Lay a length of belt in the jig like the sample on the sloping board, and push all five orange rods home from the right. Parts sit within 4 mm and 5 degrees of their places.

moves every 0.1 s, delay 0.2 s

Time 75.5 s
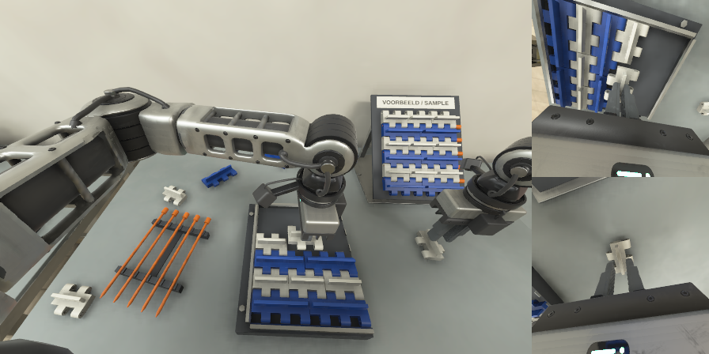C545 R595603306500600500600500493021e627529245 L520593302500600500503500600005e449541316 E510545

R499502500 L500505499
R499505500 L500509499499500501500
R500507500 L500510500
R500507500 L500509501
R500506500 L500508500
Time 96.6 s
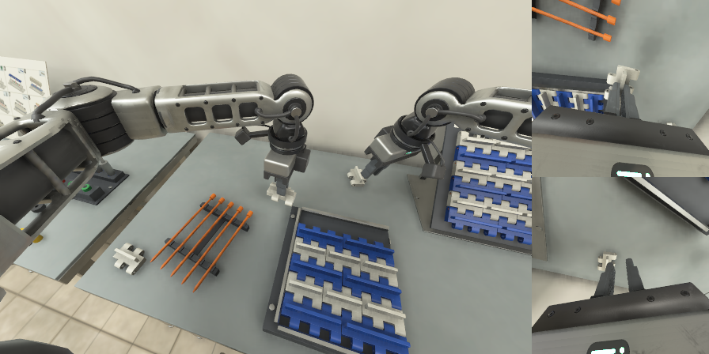C545 R566591346491597524406500467021e610528273 L513591327500600500537500593005e441538316 E510545

R508511528498517499500 L527502483500495500500e524499499
R507515526498516499500 L523504486500496499500e522499499
R506519520498513499500 L518506489500497499500e517504498
R504519514499509500500 L512506492500498500500e512505498
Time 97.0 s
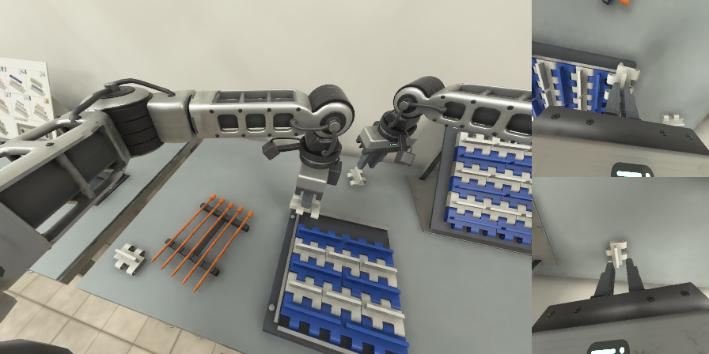C545 R569596358498598522400500493021e601530283 L525592319500600500530500595005e453538316 E510545

R502516508500505500500 L507505495500498500500e507502499
R501511503 L503503499
L501501500
R500500500
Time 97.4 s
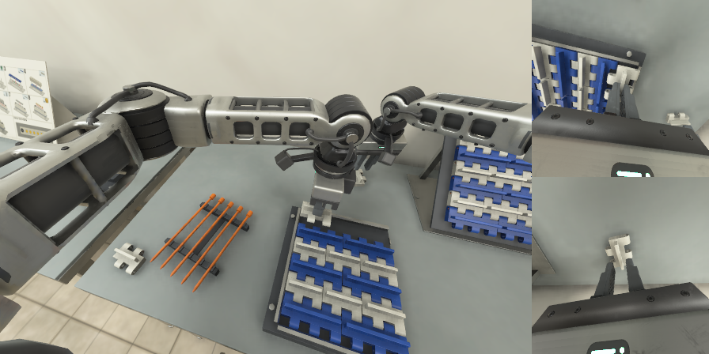C545 R570603362501598520400500502021e596533286 L528594317500600500527500596005e456539315 E510545

hold
hold
R500503500 L500504500
R500506499500501501500 L499509500
R500507499 L499511500499500501500
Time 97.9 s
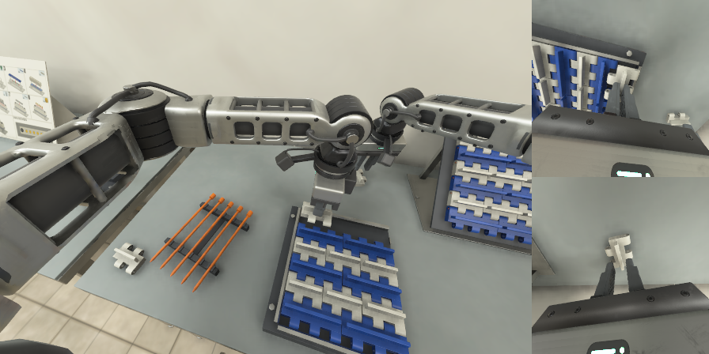C545 R570603362501598521400500502021e596534286 L529594317500600500527500596005e456539315 E510545

R500507500 L500510500
R500506500 L501508500
R500505500 L500506500
R500505500 L499505500
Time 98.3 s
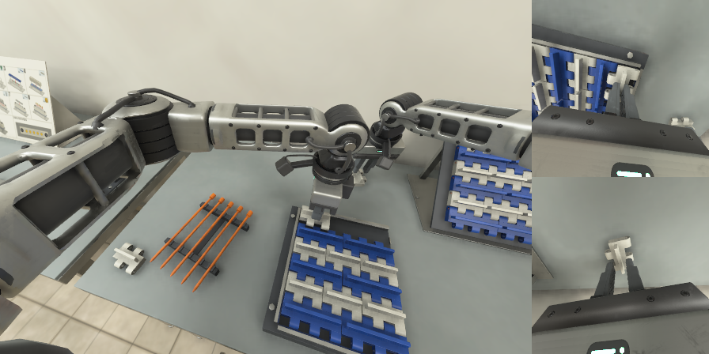C545 R570606362500598521400499503021e596535286 L528598317499600499527501596005e457542315 E510545

R500505500 L499504500
R500504500 L500504501
R500503500 L500505500
R500503500 L500505500
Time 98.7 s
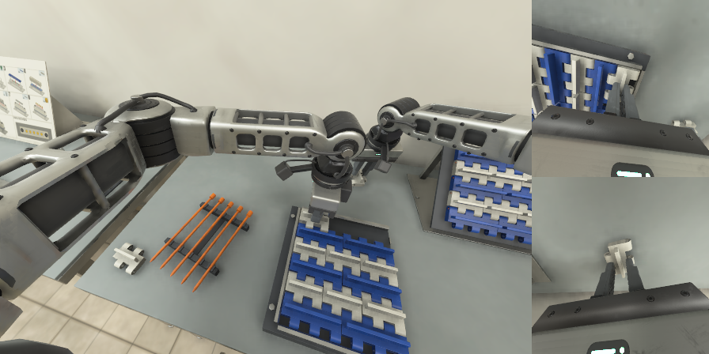C545 R570608362500598521400499503021e596536286 L528601317499600499527501596005e457543315 E510545

L500504500
R500501500
hold
hold
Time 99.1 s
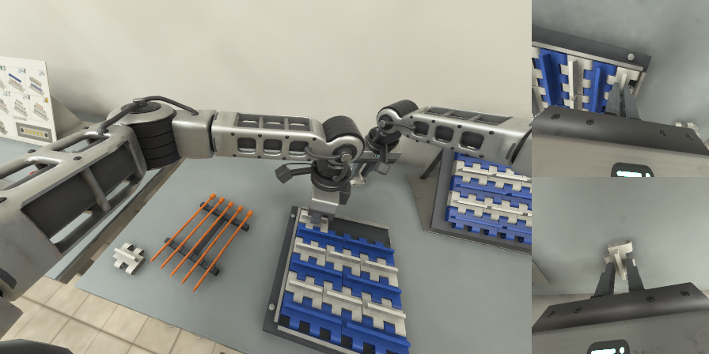C545 R570609362500598521400499503021e596537286 L528602317499600500527501596005e457543315 E510545

hold
R500500500500500500479 L499501500500500500516
hold
hold
hold
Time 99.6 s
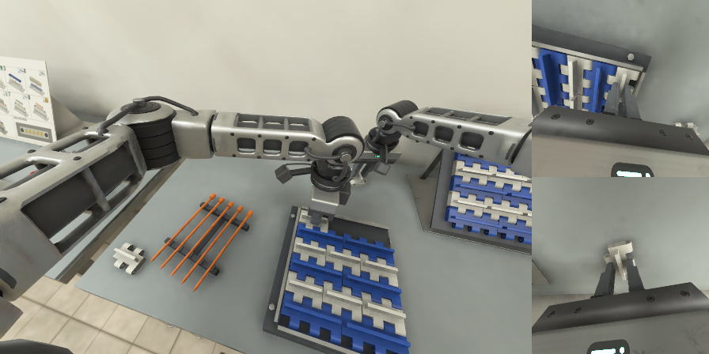C545 R570609362500598521400499503021e596537286 L528602317500600500527500596021e456543315 E510545

hold
hold
R500497500 L501497500
R499492500 L500491500
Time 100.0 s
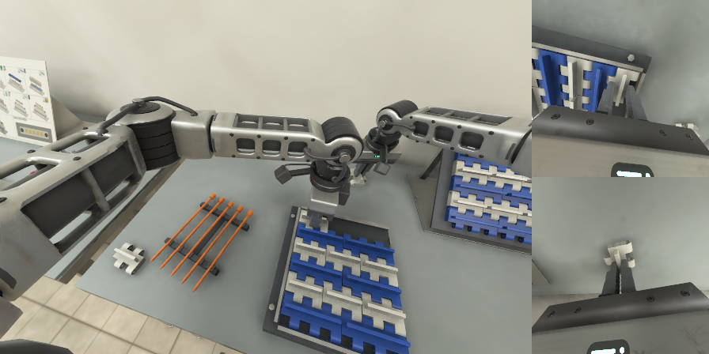C545 R570609362500598521400499503005e596537286 L528603317500600500527501596021e456543315 E510545

R498484497500497500500 L497485499
R495475491500493500500 L491481499
R492472486500489500500 L480481497500501499500
R490475481500486500500 L466484494499501498500
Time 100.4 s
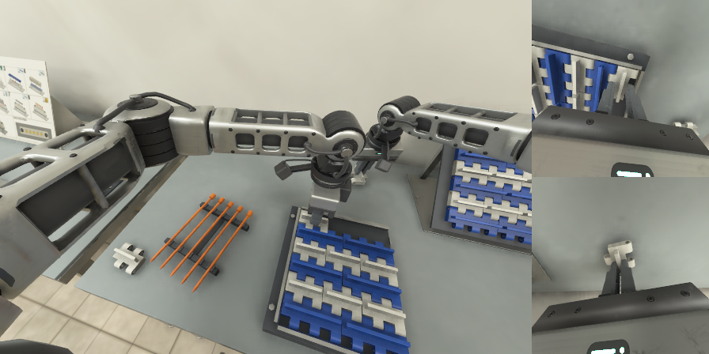C545 R569604361499598521400500499005e598533284 L527598317500600500527501596021e455540315 E510545

R488481479500483500500 L456487492499501497500
R487485478499483500500 L451491491499501497500
R488488477499483500500 L449494491499501498500
R488490477500483500500 L449496491499502498500
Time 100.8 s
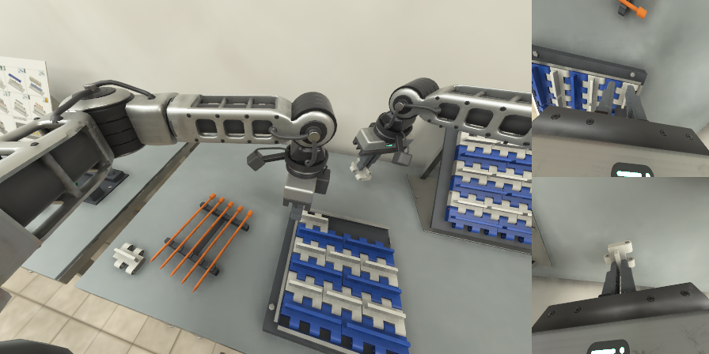C545 R565594353495598521403500477005e604529279 L511591314503600499529500596021e434538315 E510545

R488493477500483500500 L449498491499502497500
R488494478500483500500 L449499491498501497500
R488495478500483500500 L449500490498501498500
R488496478499482500500 L449501490499501498500
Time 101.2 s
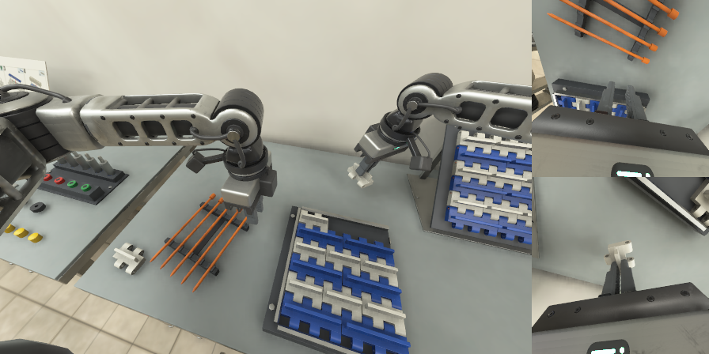C545 R560590342490598519412500452005e609527275 L489589310508600498531499595021e409539307 E510545

R488497477499483500500 L449502491499502498500
R488497477500483500500 L449503491499502498500
R488498477500483500500 L449504491499501498500
R488500477499483500500e504496495 L450506491498501497500
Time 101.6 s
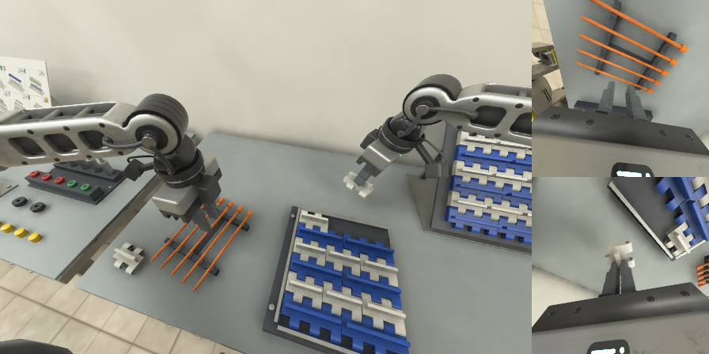C545 R554588332486598515428500431005e612527272 L466590306512599496533500594021e387537288 E510545

R488502478499483500500 L450508492498501497500
R488502478500483500500 L449509491499501498500
R489504478500483500500 L452512491499501498500
R490505479500485500500 L456515492499501498500
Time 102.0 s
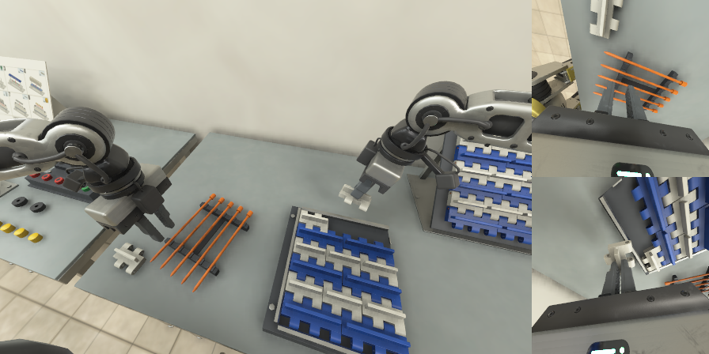C545 R549589322483598511449500414005e613526270 L444593302516598494535500594021e374533262 E510545

R492507483500487500500 L464517494499501499500
R494509488500490500500 L476518496
R496509492499494501500 L487515498500501500500
R498506496 L495509500
